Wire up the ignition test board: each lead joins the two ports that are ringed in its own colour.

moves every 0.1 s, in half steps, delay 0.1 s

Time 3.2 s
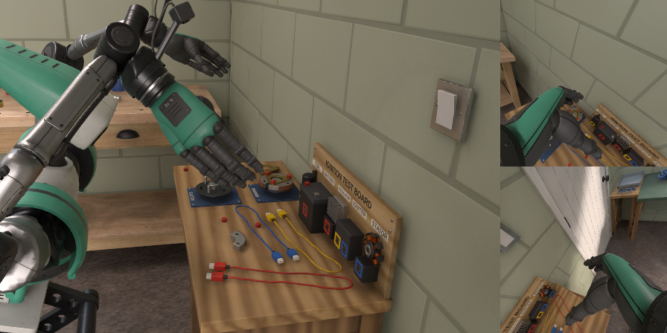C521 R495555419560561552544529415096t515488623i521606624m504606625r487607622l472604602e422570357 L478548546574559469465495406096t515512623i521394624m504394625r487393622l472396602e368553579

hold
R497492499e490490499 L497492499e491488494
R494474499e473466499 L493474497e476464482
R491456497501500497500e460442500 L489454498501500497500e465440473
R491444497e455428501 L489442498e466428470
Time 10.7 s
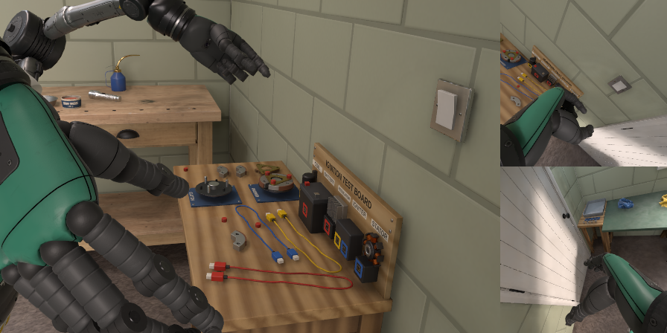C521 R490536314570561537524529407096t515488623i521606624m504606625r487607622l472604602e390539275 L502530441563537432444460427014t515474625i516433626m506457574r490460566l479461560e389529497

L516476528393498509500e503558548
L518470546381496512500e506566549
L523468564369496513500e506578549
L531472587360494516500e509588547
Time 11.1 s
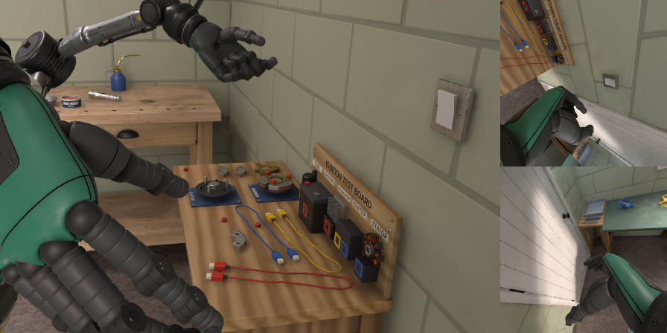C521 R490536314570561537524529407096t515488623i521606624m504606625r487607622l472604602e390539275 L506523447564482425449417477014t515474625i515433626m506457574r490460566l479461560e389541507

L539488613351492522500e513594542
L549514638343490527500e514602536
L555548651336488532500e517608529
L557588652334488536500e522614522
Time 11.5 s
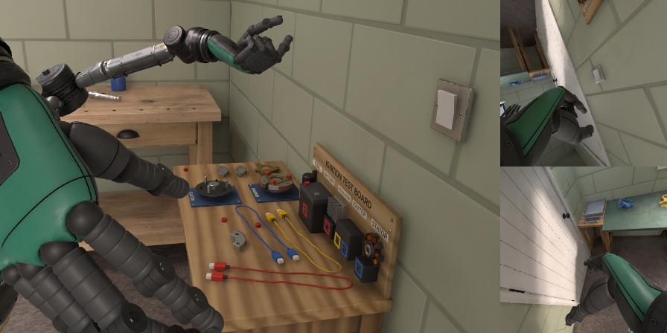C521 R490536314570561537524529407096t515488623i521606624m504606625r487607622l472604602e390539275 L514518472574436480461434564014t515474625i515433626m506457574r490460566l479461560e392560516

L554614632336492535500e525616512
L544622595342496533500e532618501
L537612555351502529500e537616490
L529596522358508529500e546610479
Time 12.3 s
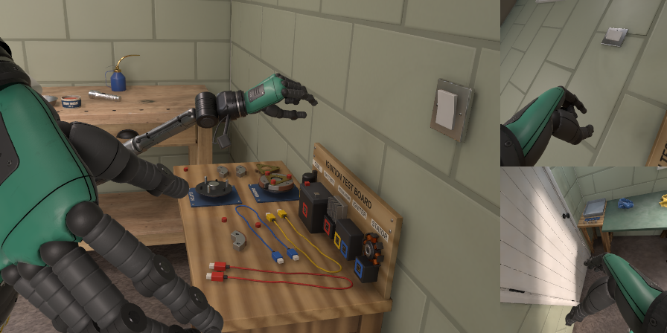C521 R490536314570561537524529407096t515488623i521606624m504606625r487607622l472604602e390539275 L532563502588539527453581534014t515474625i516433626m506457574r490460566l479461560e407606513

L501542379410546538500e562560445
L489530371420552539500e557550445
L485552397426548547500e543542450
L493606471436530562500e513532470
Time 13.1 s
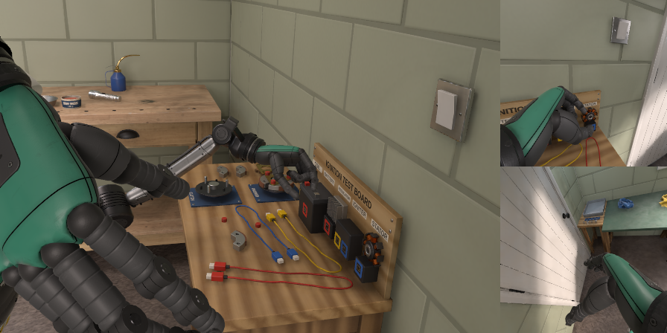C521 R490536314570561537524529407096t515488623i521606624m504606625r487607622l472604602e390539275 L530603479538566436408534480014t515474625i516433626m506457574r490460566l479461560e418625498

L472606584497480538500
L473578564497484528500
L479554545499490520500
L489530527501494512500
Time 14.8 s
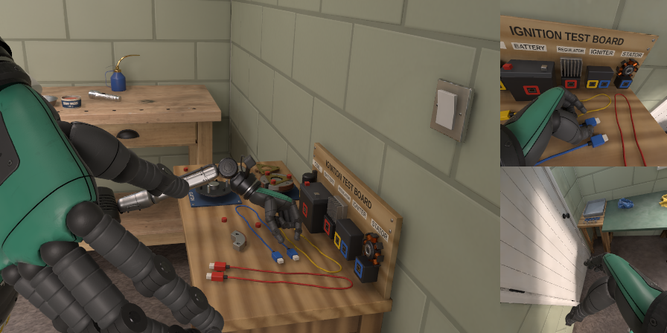C521 R490536314570561537524529407096t515488623i521606624m504606625r487607622l472604602e390539275 L526638495526573437407500462014t515474625i516433626m506457574r490460566l479461560e411627499

L505528489499500498500
L503520493
L502512496t500497500i500504500
L501506497t500495500i500506500
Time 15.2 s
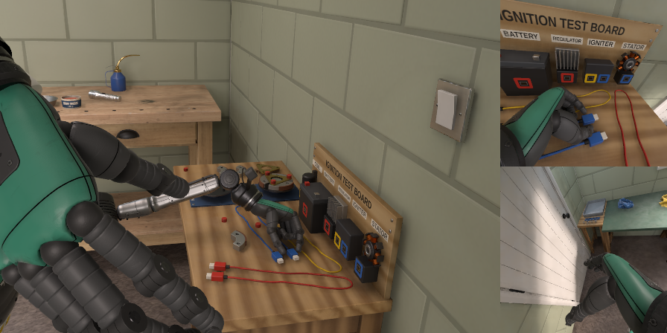C521 R490536314570561537524529407096t515488623i521606624m504606625r487607622l472604602e390539275 L527644493526573437407500462014t515474625i516433626m506457574r490460566l479461560e411629497

L500502500t500495500i500506500
L500502500t499495500i500507500
L500500500t499495500i500506500
Lt500495498i501506498
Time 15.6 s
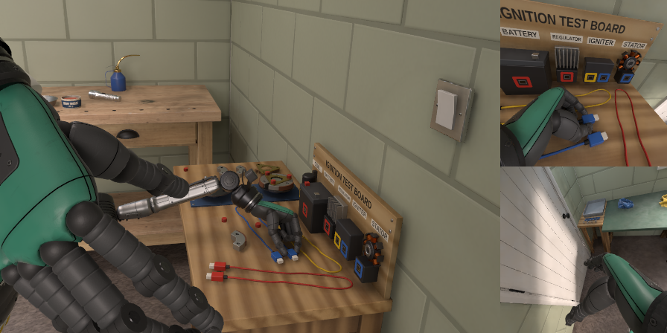C521 R490536314570561537524529407096t515488623i521606624m504606625r487607622l472604602e390539275 L527645493526573437407500462007t515469625i515439626m506457574r490460566l479461560e411629497

Lt501485495i503515494m500500498r500500498l500500498
Lt502480492i504520491m500500497r500500497l500500497
Lt501486496i502512496m500500497l501500497
L500496500i501512496m500500497r500500497l501500497
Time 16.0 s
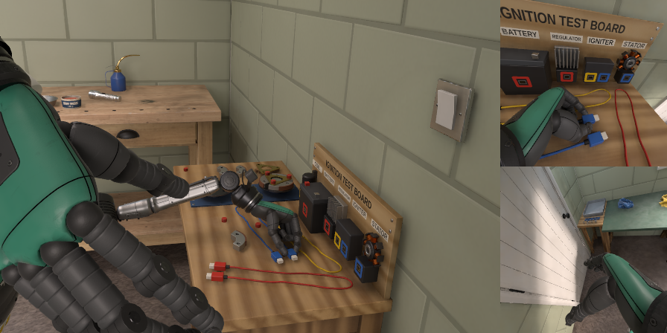C521 R490536314570561537524529407096t515488623i521606624m504606625r487607622l472604602e390539275 L527645493526573437407500462004t515468624i517441625m506457572r490460564l479461557e411629497

L500484500m500500497r500500497
L498470501500498500500m500500497l500500498
L496454505500492500500m500500497r500500497l500500498
L493438512500484500500
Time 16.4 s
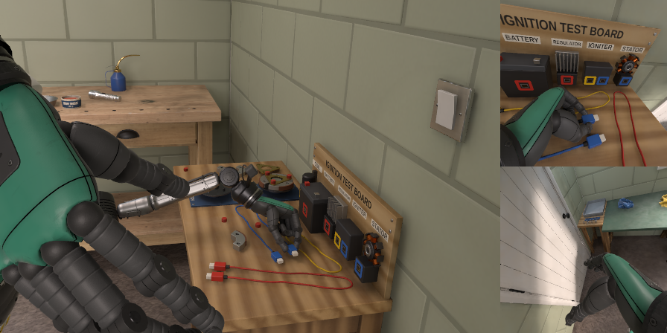C521 R490536314570561537524529407096t515488623i521606624m504606625r487607622l472604602e390539275 L527641493527573437408500461005t515468624i516440626m506456568r490460561l479461555e411629498

L491418516500478500500t502487496m500500497r500499497l500499498
L489404517500476500500
L488396515500476500500t502484495i503516494m500500497
L491396511500474500500t502481493i503519492m500499498r500499499l500499499
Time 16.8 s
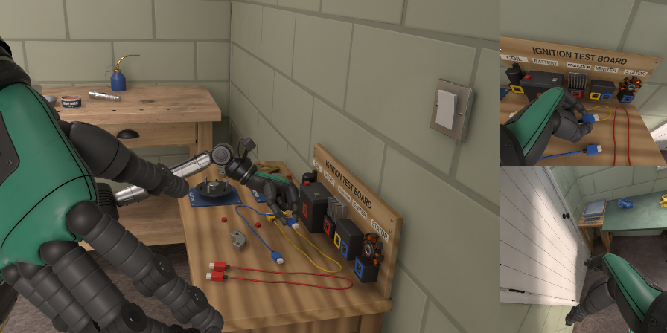C521 R490536314570561537524529407096t515488623i521606624m504606625r487607622l472604602e390539275 L525623496537573442415500447005t515468624i516440626m506456565r490459558l479460552e410625501

L492396510498474501500t503478492i504521491m500499498
L493396507498474501500t503475490i505524489l500499499
L493396504500474500500t503473489i505526488r499499499l500499499
L494396499500474500500t503472488i504527487
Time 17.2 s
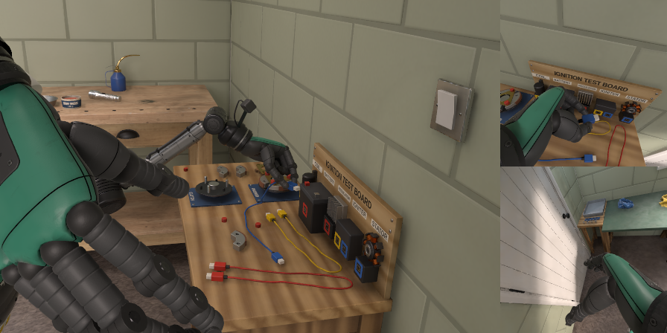C521 R490536314570561537524529407096t515488623i521606624m504606625r487607622l472604602e390539275 L524601499547573450427500431005t516468624i516441625m506455563r490458557l478459551e413617505

L497396492500474500500r500499499
L501396483500476500500i505527487r500499499
L507402467499476498500
L516416451499474498500
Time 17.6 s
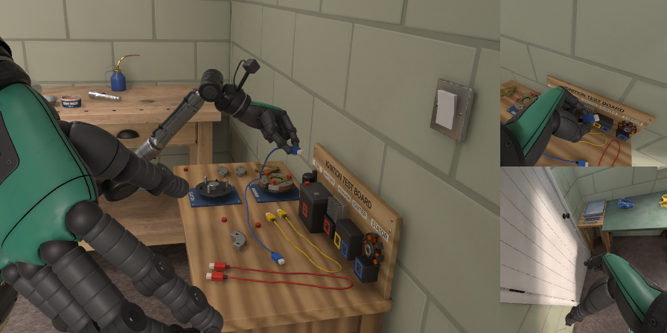C521 R490536314570561537524529407096t515488623i521606624m504606625r487607622l472604602e390539275 L524579497556572459441500419004t515467624i517441625m506455563r490457556l478458551e422607507

L526452430500474500500
L533490416500474500500
L536530414500474500500
L535556422500474500500t504476490i504525489e537516461
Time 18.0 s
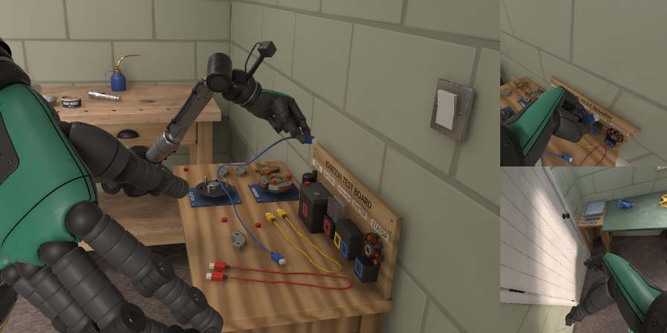C521 R490536314570561537524529407096t515488623i521606624m504606625r487607622l472604602e390539275 L530572482563572471458499409004t515467624i516441625m506455563r490457556l478458551e436601500

L532574433499476498500t503484495i502517494m500499499
L530580444499476498500t503488496i501513495
L529588450500474500500
L528590455500474500500
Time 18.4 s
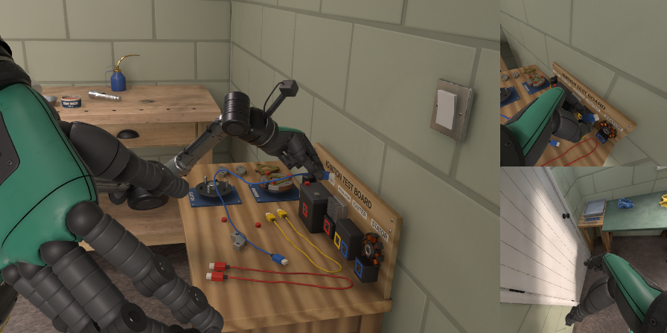C521 R490536314570561537524529407096t515488623i521606624m504606625r487607622l472604602e390539275 L537587469568572483476499403006t516468624i516440625m506454562r490457556l478458551e443606492

L526594463500474500500i502513496e514532460
L525596469500474500500e512528461
L524598475500474500500e511530459
L523598480499474498500e510530457
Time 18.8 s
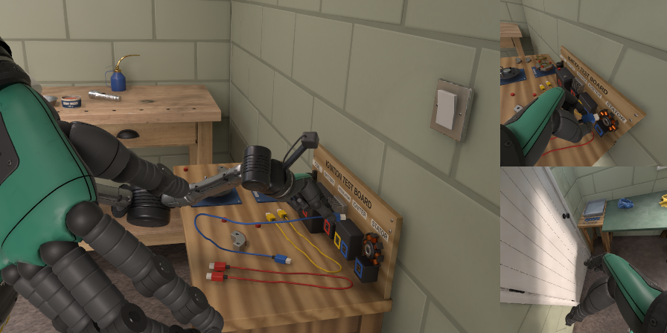C521 R490536314570561537524529407096t515488623i521606624m504606625r487607622l472604602e390539275 L543608462570572496495499400006t517468624i515440626m506454562r490457556l478458551e446612483

L521592488499474498500e508526458
L517582493500474500500t500488497e508520458
L512570497500476500500e510514460
L510558501500478500500e510510465
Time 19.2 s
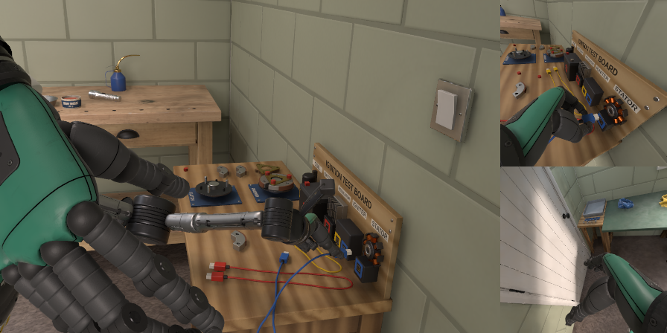C521 R490536314570561537524529407096t515488623i521606624m504606625r487607622l472604602e390539275 L547627460569571509515499401006t517468624i516440626m506454562r490457556l478458551e449618474

L508542502500480500500t500487496i502513495
L506528501500484500500
L503512501
hold
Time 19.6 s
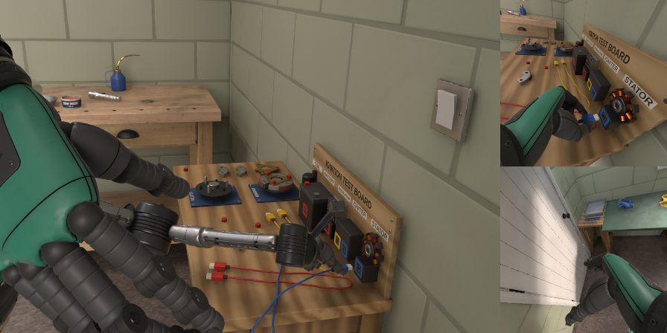C521 R490536314570561537524529407096t515488623i521606624m504606625r487607622l472604602e390539275 L549635460568571518528499404006t516468624i516440625m506454562r490457556l478458551e451619467

hold
hold
hold
L508500502503502505500
L514500503506504508500
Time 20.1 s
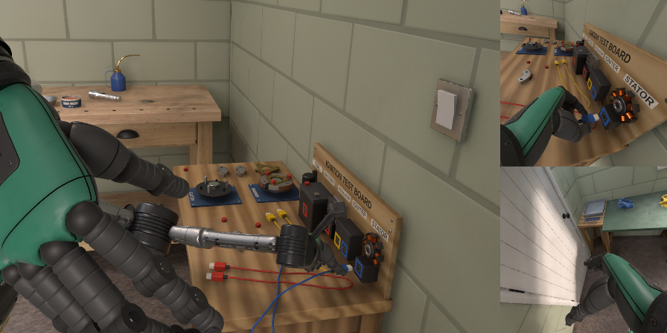C521 R490536314570561537524529407096t515488623i521606624m504606625r487607622l472604602e390539275 L549635461568571518527499404006t516468624i516440625m506454562r490457556l478458551e451619466

L517498503504502507500
L516498502
L511498502
L509498503
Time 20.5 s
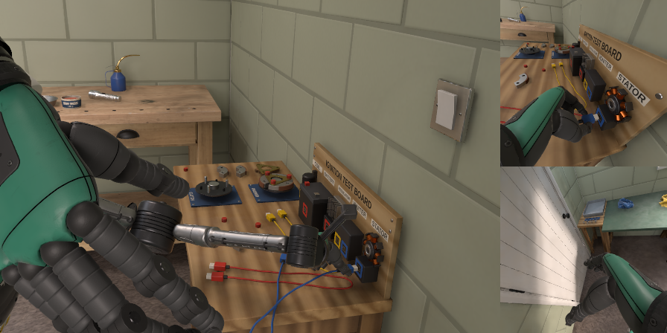C521 R490536314570561537524529407096t515488623i521606624m504606625r487607622l472604602e390539275 L552635461565574520526503404006t516468624i516440625m506454562r490457556l478458551e453617464

L507500503
L506500501
hold
Lt502484495i503516494
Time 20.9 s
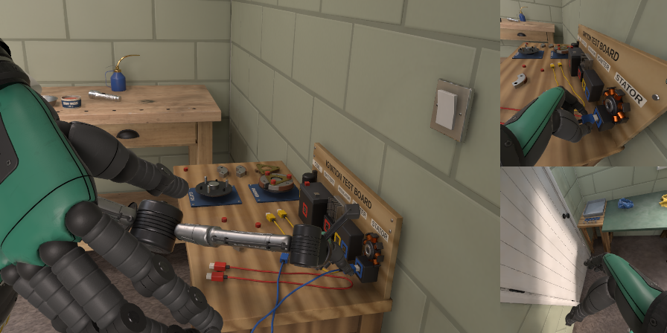C521 R490536314570561537524529407096t515488623i521606624m504606625r487607622l472604602e390539275 L553635462565574520526503404006t515468624i516440625m506454562r490457556l478458551e454616463

Lt502481494i503519493
Lt503479492i504521491
Lt504474490i505525489
L503504501501500494500t504472488i505528487
L504504499503498491500i505528487
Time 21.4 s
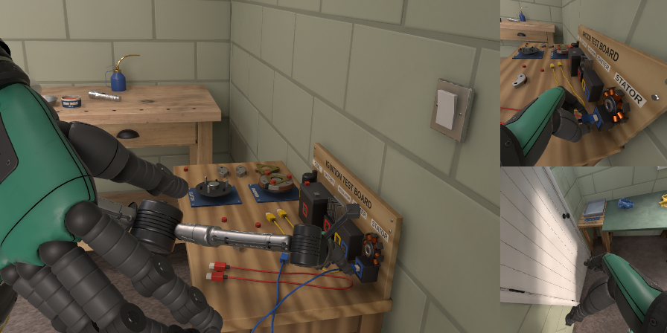C521 R490536314570561537524529407096t515488623i521606624m504606625r487607622l472604602e390539275 L553635462565573520526502404005t515467624i516440625m506454562r490457556l478458551e454616463

L508502502502498499500
L513498501498496508500
L513494501494496516500
L513496501495498518500
